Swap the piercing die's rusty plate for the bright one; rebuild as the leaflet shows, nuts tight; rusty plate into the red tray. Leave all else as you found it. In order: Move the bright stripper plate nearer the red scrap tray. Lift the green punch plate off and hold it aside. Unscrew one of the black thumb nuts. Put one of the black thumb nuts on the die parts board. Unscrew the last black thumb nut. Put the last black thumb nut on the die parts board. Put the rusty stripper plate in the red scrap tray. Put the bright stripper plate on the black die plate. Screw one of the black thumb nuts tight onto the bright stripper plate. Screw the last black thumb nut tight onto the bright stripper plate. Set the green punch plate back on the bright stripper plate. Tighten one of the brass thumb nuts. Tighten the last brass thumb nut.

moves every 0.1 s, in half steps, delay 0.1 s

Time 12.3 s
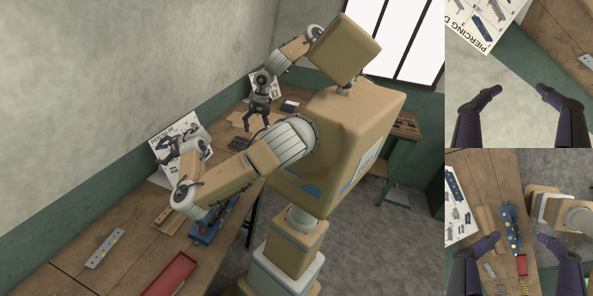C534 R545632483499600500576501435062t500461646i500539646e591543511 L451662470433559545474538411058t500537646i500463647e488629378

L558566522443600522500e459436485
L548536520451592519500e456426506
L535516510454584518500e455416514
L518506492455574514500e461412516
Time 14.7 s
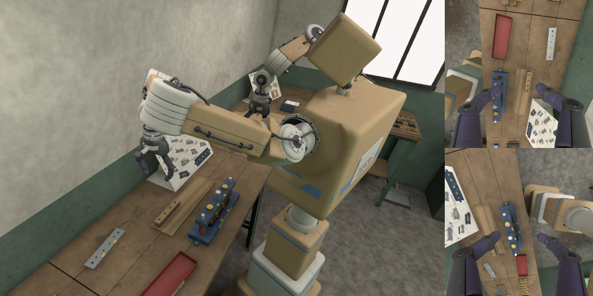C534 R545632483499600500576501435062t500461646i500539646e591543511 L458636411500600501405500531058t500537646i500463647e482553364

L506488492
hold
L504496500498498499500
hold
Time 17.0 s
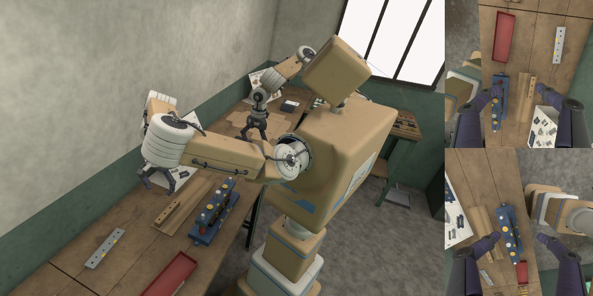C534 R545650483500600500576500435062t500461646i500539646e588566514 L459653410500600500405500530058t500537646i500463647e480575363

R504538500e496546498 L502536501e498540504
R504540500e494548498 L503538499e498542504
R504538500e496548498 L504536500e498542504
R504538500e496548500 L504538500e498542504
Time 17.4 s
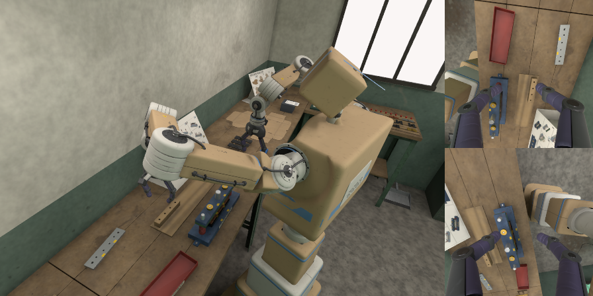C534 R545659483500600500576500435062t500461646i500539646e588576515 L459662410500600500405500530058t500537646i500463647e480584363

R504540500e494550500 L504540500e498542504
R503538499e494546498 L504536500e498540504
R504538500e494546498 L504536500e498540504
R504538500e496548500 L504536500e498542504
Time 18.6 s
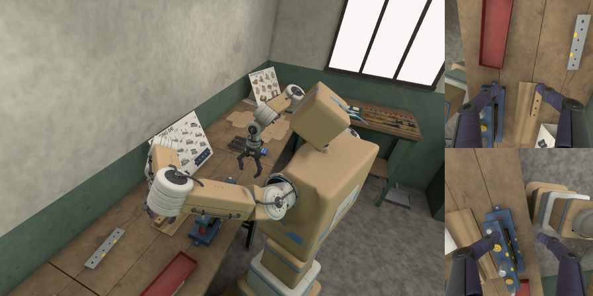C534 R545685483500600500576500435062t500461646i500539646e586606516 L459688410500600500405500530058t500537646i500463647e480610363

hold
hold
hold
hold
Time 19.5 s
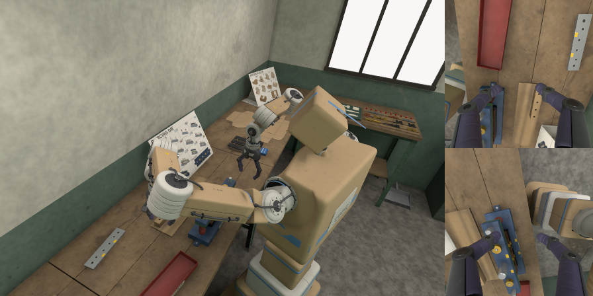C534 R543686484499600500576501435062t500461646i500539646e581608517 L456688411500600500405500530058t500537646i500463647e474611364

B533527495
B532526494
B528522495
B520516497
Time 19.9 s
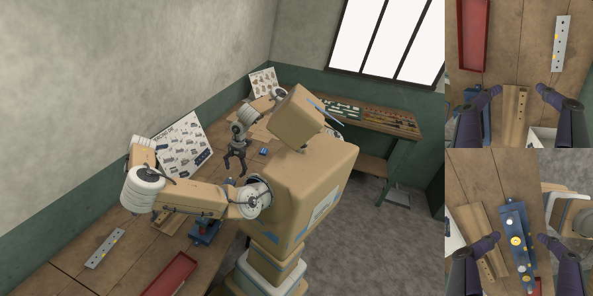C534 R525686487500600500575500434062t500461646i500539646e566607519 L437690415501600500405501532058t500537646i500463647e457611368

hold
hold
hold
hold
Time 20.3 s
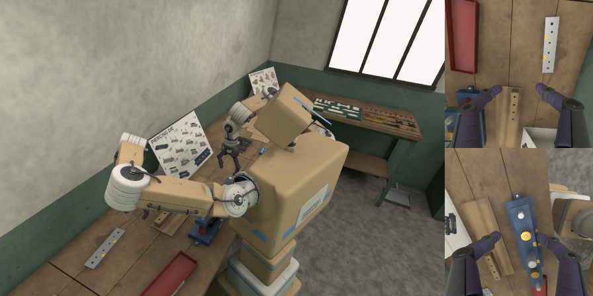C534 R522686487500600500574500433062t500461646i500539646e564607520 L434688416500600500405500532058t500537646i500463647e454611368

hold
hold
hold
hold
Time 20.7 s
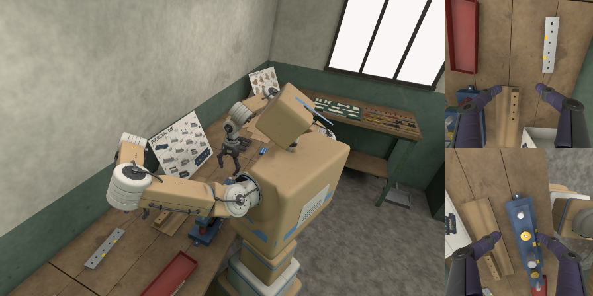C534 R521686487500600500575500433062t500461646i500539646e563607520 L433689416500600500405500532058t500537646i500463647e454611368

hold
hold
L486512497
L468526493
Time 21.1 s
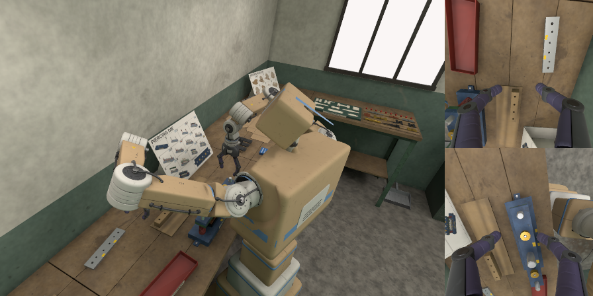C534 R522686487500600500574500433062t500461646i500539646e563607520 L433689416500600500405500532058t500537646i500463647e454611369

L448542490
L435554489
L427562488
L425562487
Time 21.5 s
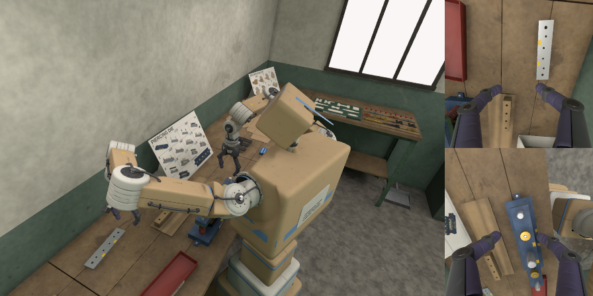C534 R522686487500600500574500433062t500461646i500539646e563607520 L421700414501600500405501532058t500537646i500463647e450616374

L425562487e481548542
L432556487e482556544
L448544490e487548542
L462532493e491538537
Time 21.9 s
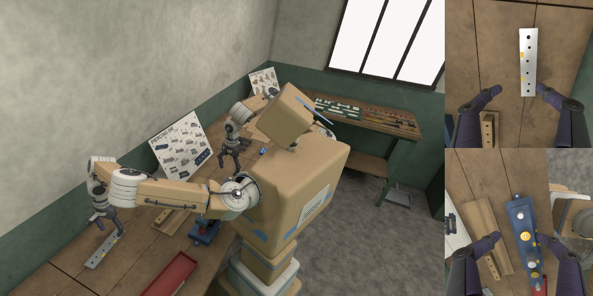C534 R522686487500600500574500433062t500461646i500539646e563607520 L404714411501600500405502532058t500537646i500463647e447626383

L482514497
hold
hold
L504496500501500503500
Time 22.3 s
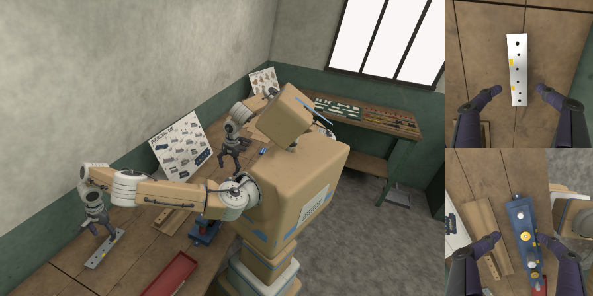C534 R522686487500600500574500433062t500461646i500539646e563607520 L401716411501600500405501532058t500537646i500463647e446628385

hold
hold
L503518497
L503540497
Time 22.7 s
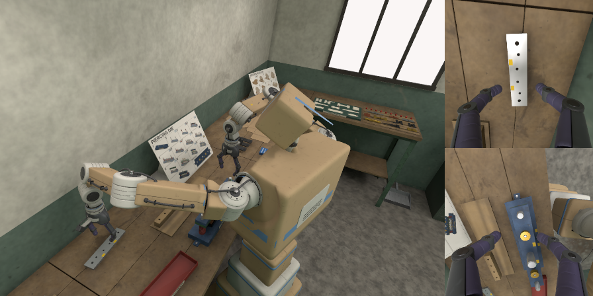C534 R522686487500600500574500433062t500461646i500539646e563607520 L401717411500600500405500532058t500537646i500463647e446629385

L503554497500502500500
L503554497
L503546497e497544512
L504536500e497542512
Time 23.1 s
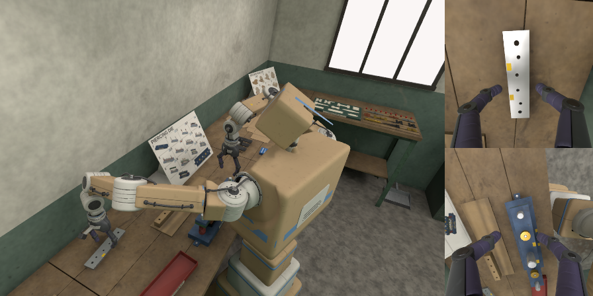C534 R522686487500600500574500433062t500461646i500539646e563608520 L401729410500600500406500533058t500537646i500463647e446637387

L504520500
L504506500
hold
hold
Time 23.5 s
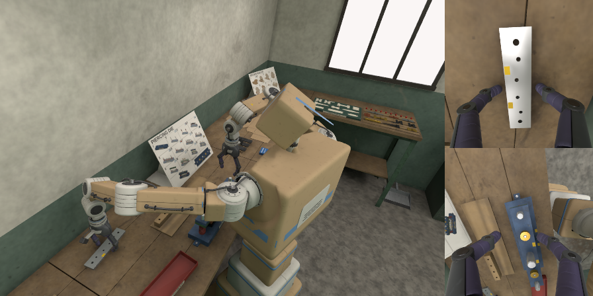C534 R522686487500600500574500433062t500461646i500539646e563608519 L401732410500600500406500533058t500537646i500463646e446639387

Lt500495500i500505501
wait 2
Lt500495500
Lt500495500
Lt500495500i500500501
Lt500495500
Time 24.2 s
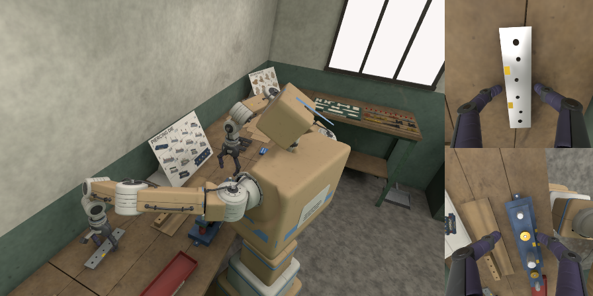C534 R522686487500600500574500433062t500461646i500539646e563608519 L401732410500600500406500533054t500533646i500462646e446639387

Lt500495500
Lt500495500
Lt500494499
hold
Lt500494500
Lt500496500
Lt500496500
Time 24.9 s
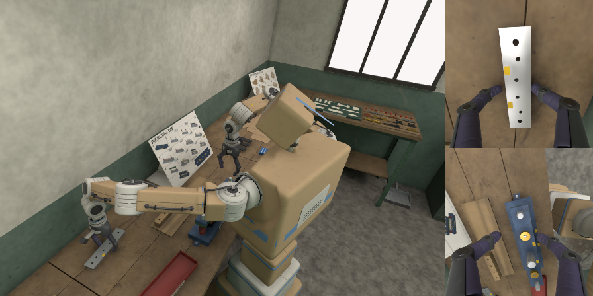C534 R522686487500600500574500433062t500461646i500539646e563608519 L401732410500600500406500533050t500528646i500462646e446639387

Lt500495500
Lt500498500
Lt500484495i500524495
Lt500469486i500546482
Lt500459477i500560467
Lt500463479i500554469
L505496498t500462478i500555468
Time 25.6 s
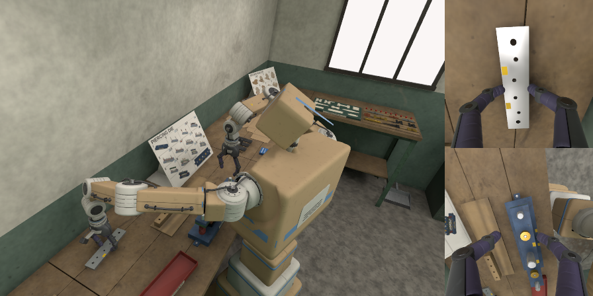C534 R522686487500600500574500433062t500461646i500539646e563608519 L401732410500600500406500533037t500522644i500469645e446639387

L505482498t500462479
L504468500
L504454502
L506456500
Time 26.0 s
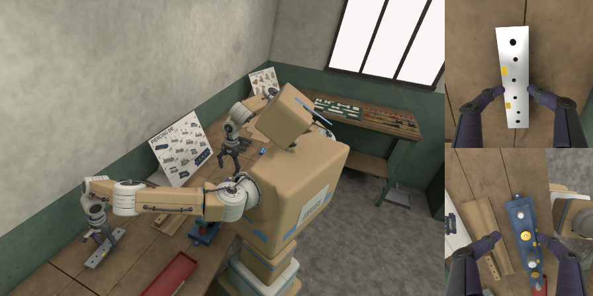C534 R521686487500600500574500433062t500461646i500539646e563607520 L401728410500600500406500533037t500522644i500469645e446637385

L506472500
hold
hold
L524492495
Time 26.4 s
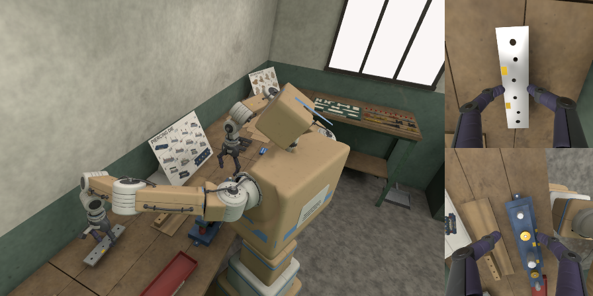C534 R522686487500600500574500433062t500461646i500539646e563608520 L401726410500600500406500533037t500522644i500469645e446635385

L545488490498502499500
L569486485500504500500
L582484484500504500500
L594486482500506500500
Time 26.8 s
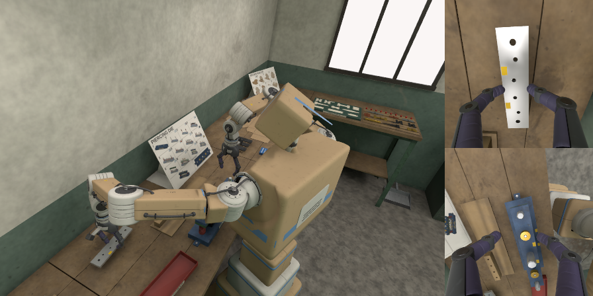C534 R522686487500600500574500433062t500461646i500539646e564608520 L413724407499600500406499535037t500522644i500469645e448634371

L600488483501508498500
L604490484501508498500
L601496485499508497500
L599502486499508497500
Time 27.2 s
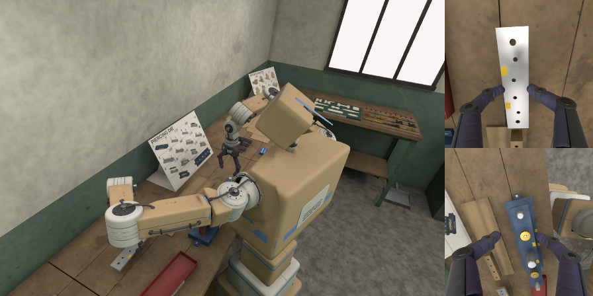C534 R522686487500600500574500433062t500461646i500539646e563608520 L434724404498600500409499540037t500522644i500469645e452635358

L590506487500506496500
L567514491
L545522495499502497500
L525528497
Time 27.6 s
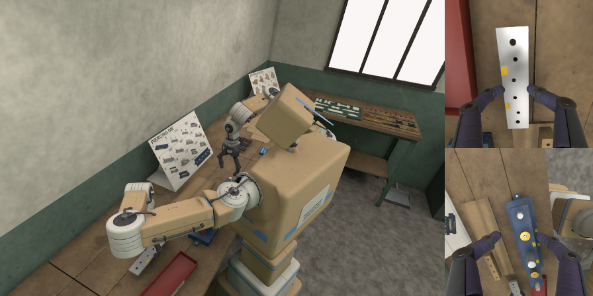C534 R522686487500600500574500433062t500461646i500539646e563608520 L448728402499600500410500543037t500521644i500468645e454638355

L510524497
L503512499
hold
hold
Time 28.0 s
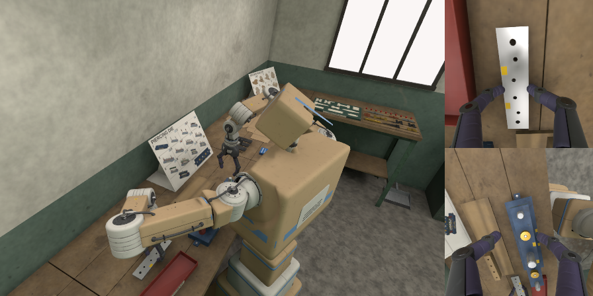C534 R522686487500600500574500433062t500461646i500539646e563608520 L449732402500600500410500543037t500521644i500468645e453639355

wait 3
L502494501
hold
hold
L502496501t500471487i500546479
Lt500490497i500518496
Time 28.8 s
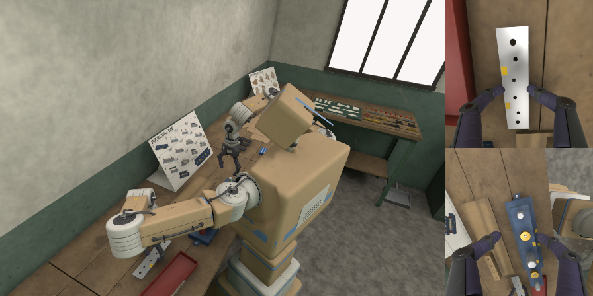C534 R522686487500600500574500433062t500461646i500539646e563608520 L449732402500600500410500543037t500521644i500468645e453639356

Lt500501500i500499500
Lt500503500i500497500
Lt500504500i500496500
Lt500516501i500491501
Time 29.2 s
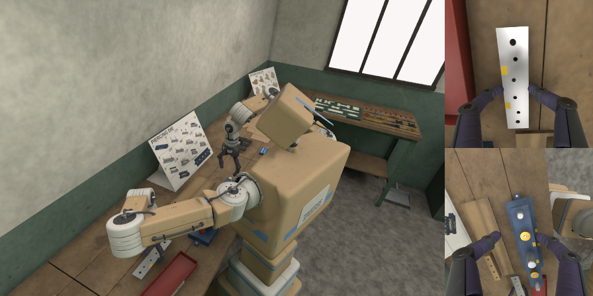C534 R522686487500600500574500433062t500461646i500539646e563608520 L449732402500600500410500543044t500525645i500465645e453639356

Li500490501
Lt500511501i500492501
Li500494500
Li500496500
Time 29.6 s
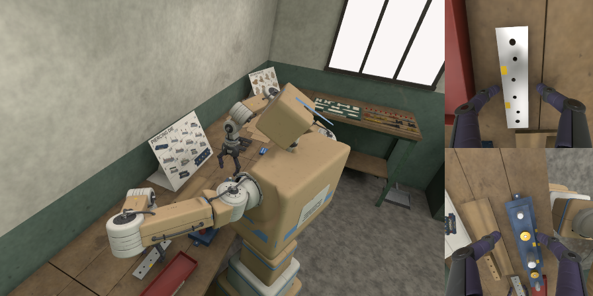C534 R522686487500600500574500433062t500461646i500539646e563608520 L449732402500600500410500543065t500539646i500458646e453639356

L504494500i500496501
L504476500t500497500i500505501
L507458505t500489498i500519498
Re499498497 L519446523502504501500t500478495i500535492e494476515
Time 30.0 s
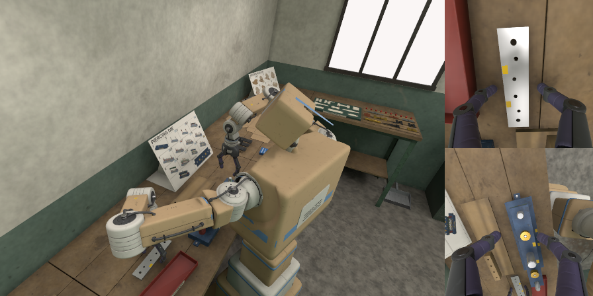C534 R522686487500600500574500433062t500461646i500539646e563608520 L449728403500600500410500544059t500536646i500461647e454638355

L533440542500506500500t500501500i500505499
L541436558500508500500t500511502i500489502e480456559
L549434565498512499500e479440572
L554432568498514499500e486428583
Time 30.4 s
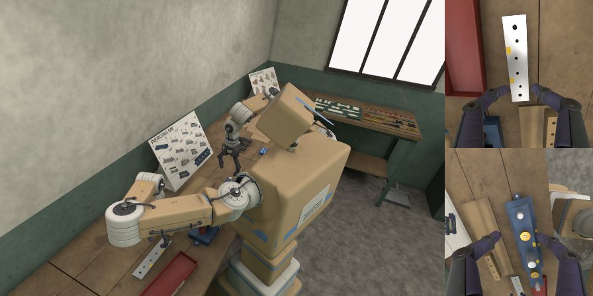C534 R522686487500600500574500433062t500461646i500539646e563607520 L456717412500600500412499548053t500536646i500467646e450628365

L558434569498514499500i500496500e494426588
L562438571501514498500t500501500e503430583
L564440570501516498500e512438583
L564440570501516498500e524432583
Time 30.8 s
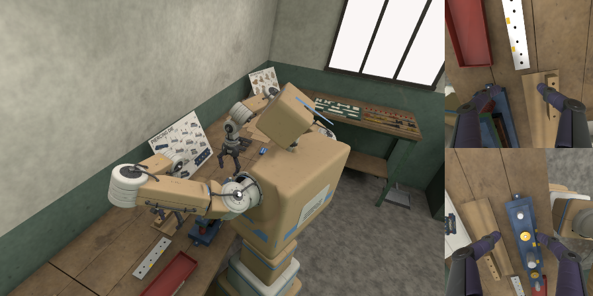C534 R522686487500600500575500433062t500461646i500539646e563607519 L468703427499600500418499557063t500540646i500461646e450613384

L564442570501514498500e530434579
L561444566501512498500e532448569
L557448560501510498500e531460560
L545458549501506498500
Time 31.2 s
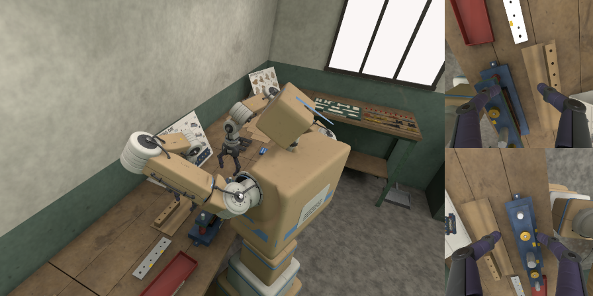C534 R522686487500600500574500433062t500461646i500539646e563607519 L480692441499600500424499565063t500540646i500461646e457600399

L533470535499504497500
L518482518
hold
hold
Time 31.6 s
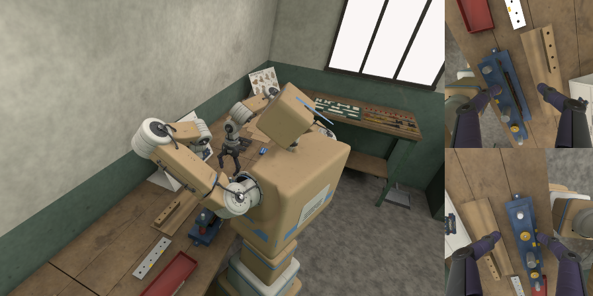C534 R522686487500600500574500433062t500461646i500539646e563607519 L485686448500600499426500567063t500540646i500461646e460597404

hold
hold
B500499501
B499495510
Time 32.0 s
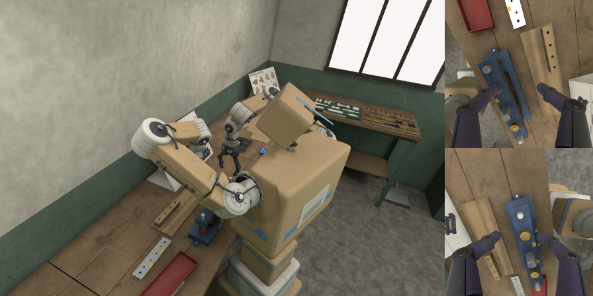C534 R522686487500600500574500433062t500461646i500539646e563607519 L485686447500600499425500567063t500540646i500461646e460597404

B498487527
B498478544
B498471556
B497469561
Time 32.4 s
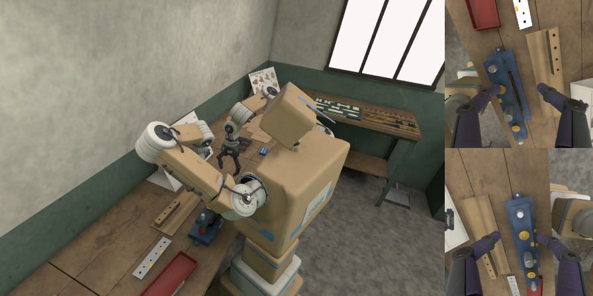C534 R522686486500600500582500442062t500461646i500539646e560607523 L491686443500600499418500558063t500540646i500461646e471597397

B497469562
B497474553
B498481539
B499490521
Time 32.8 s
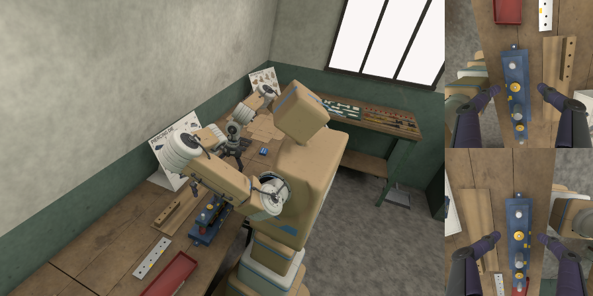C534 R523686485500600500590500456062t500461646i500539646e554607527 L499686437500600499410500544063t500540646i500461646e486598388

hold
hold
hold
hold
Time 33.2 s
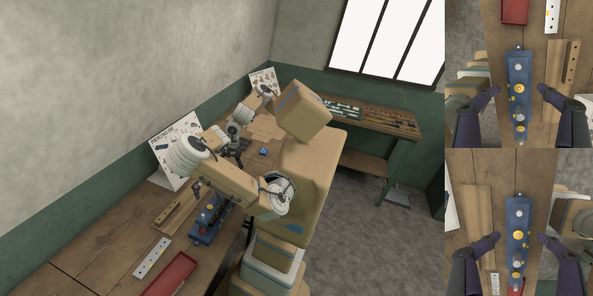C534 R523686485500600500590500457062t500461646i500539646e554607527 L499687436500600499410500543063t500540646i500461646e487598387

hold
hold
hold
R503518499e498504499 L504516502
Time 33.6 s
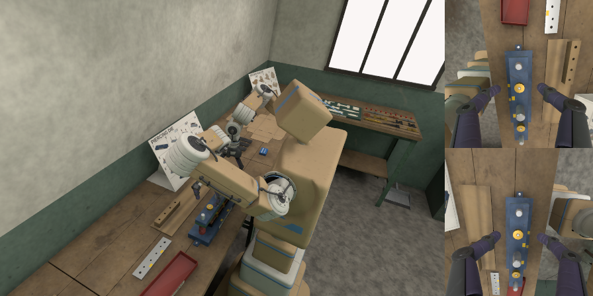C534 R523686485500600500590500457062t500461646i500539646e554607527 L499686436500600499410500543063t500540646i500461646e487597387

R503540499e495508496 L505538504
R500558500e492514494 L505556504
R500568500500502500500e487526495 L505566504502500501500
R502568501e484536496 L505568504
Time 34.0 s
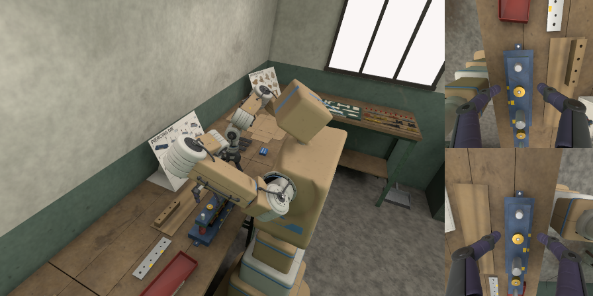C534 R523696484500600500590500457062t500461646i500539646e552610526 L499696437500600499410501543063t500540646i500461646e483604392

R502562501 L504562502
R504552502 L503548499
R504538502 L504536500
R503520499 L504520502
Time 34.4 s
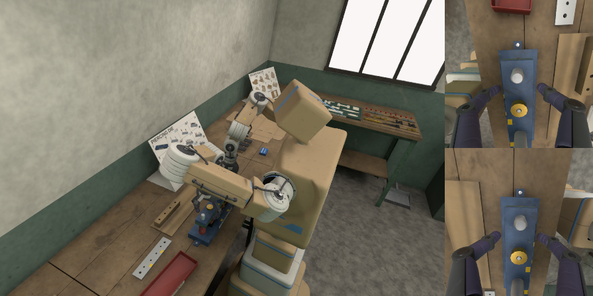C534 R522710484500600500590500456062t500461646i500539646e549618525 L500710437500600500410500543063t500540646i500461646e480612396

hold
hold
R504496502 L504496500
Rt500505500i500495500 Lt500495500i500505500
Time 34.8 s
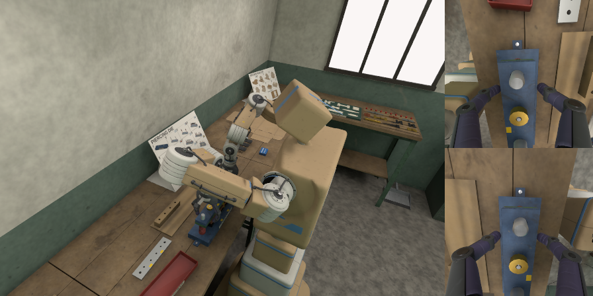C534 R523711484500600500590500456062t500461646i500539646e549618525 L500711437500600500410500543063t500540646i500461646e480613396

hold
Rt500505500i500495500 Lt500495500i500505500
Rt500505500i500495500 Lt500495500i500505500
Rt500505500i500495500 Lt500495500i500505500
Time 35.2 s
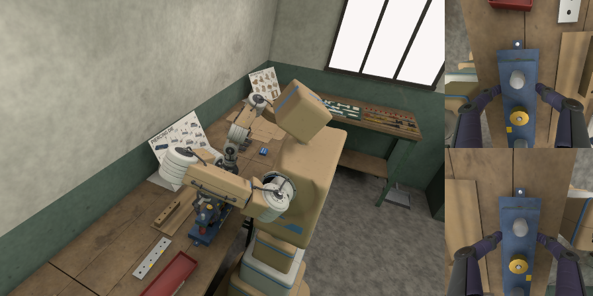C534 R522711484500600500590500456052t500466646i500534647e549618525 L500711437500600500410500543053t500535646i500465646e480613396

Rt500505500i500495500 Lt500495500i500505500
Rt500501500i500499500 Lt500498500i500501500
Rt500516496i500476493 Lt500484495i500523493
Rt500532488i500454479 Lt500468487i500545479
Rt500542479i500443464 Lt500458478i500557464
L502494501i500556465
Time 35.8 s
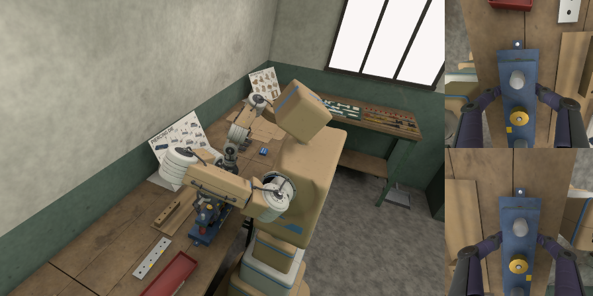C534 R522711484500600500590500456043t500471646i500530646e549618525 L500711437500600500410500543043t500529645i500470646e480613396

R504486500t500542478i500443463 L503486499t500458478i500557464
R504474500 L504474500t500459479
R504460502 L504458500
R504446502 L504444502
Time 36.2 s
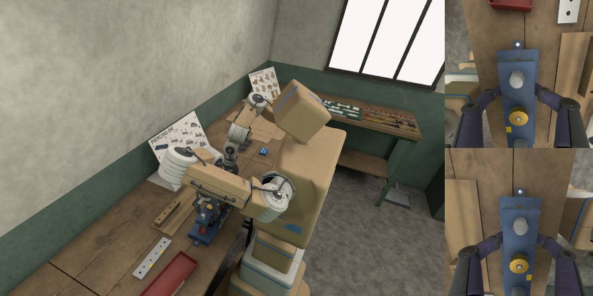C534 R522707484500600500590500456042t500471645i500530646e550617526 L499707437500600500410500543043t500529645i500470646e480611395

R506428500 L504428502
R504428502 L504428502
R498440506e514464497 L500440506
R493454512e515464495 L492454514
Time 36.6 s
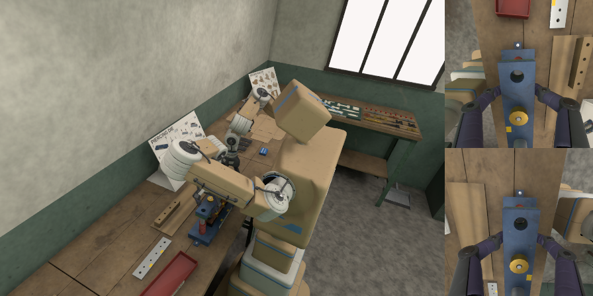C534 R522696485500600500590500456042t500471645i500530646e553609526 L499695438500600500410500543043t500529645i500470646e484604391

R483470525e512474498 L481468525
R472480536e507488503 L473480534
R466488547e502498505 L466488547e503502536
R463490554e501502507 L463490554e503504545
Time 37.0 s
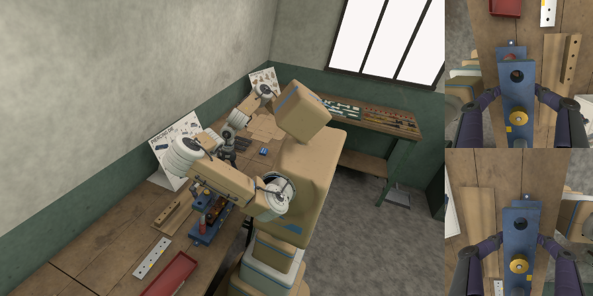C534 R516694491500600500590500456042t500471645i500530646e554606527 L493694444500600500410501543043t500529645i500470646e484603396

R466494562e502504512 L466492562e506508554
R471498566e500508515 L471498566e509512562
R477502571e500514522 L477504571e511514567
R485506574e502518527 L485506574e515518573
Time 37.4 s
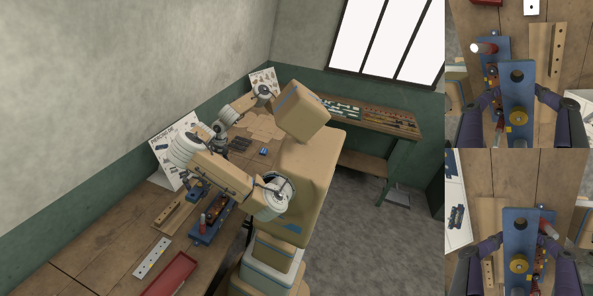C534 R508696506501600500590499456042t500471645i500530646e555609531 L486696458501600499410501543043t500529645i500470646e485606408

R491512574e504516528 L491510574e519520575
R495514571e503516525 L494512573e524524574
R496518563e502520522 L498518564e523528570
R498524551e498524516 L500524552e521532560
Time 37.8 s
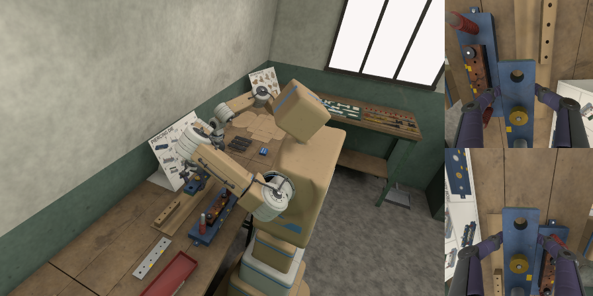C534 R506703522500600500590499456042t500471645i500530646e556613538 L483703475501600499410501543043t500529645i500470646e489611423

R499530539e494526510 L499532539e517534548
R500536526e491530505 L500536526e513536538
R502538512e489534500 L501540513e505538526
R503538503e487534495 L501540503e501536518
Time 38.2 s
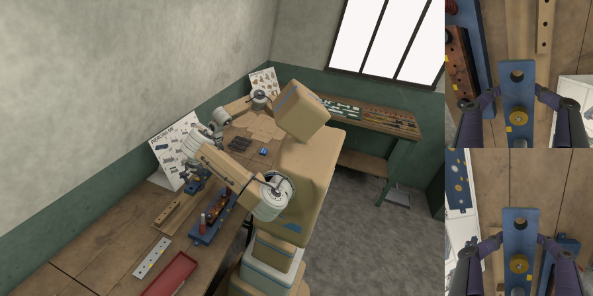C534 R505712528500600500590500456042t500471645i500530646e555619541 L482712481500600499410501543043t500529645i500470646e491619430

R503536497e488532493 L503536497e502532516
R503530497e489528491 L503530497e502528512
R503518497e490522492 L503520499e503524510
R503510497e493516491 L503510497e504516510
